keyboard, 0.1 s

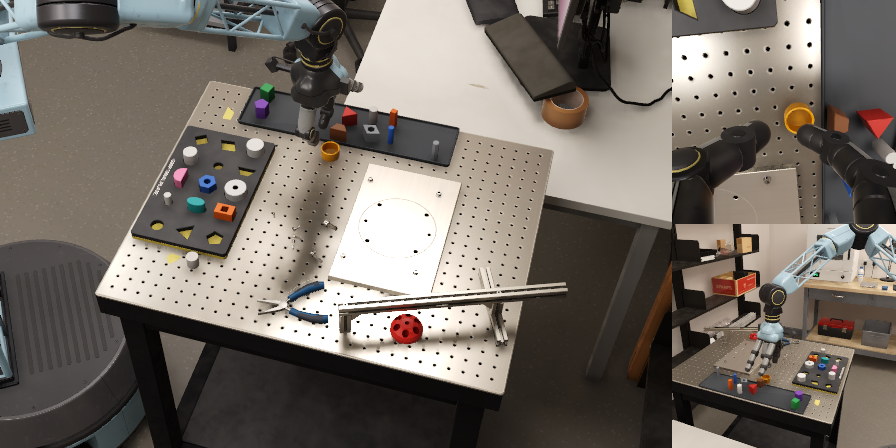R -22 1410 1436, 1 100 4, 41 -4 91, 23, tips 0 -24 176, 30 123 159, 0 22 178, -30 125 157. Base. Camera 2383, 1 76 64, 100 -1 0

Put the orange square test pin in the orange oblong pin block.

> d19 w12 e1 x1 index 0 -1 1
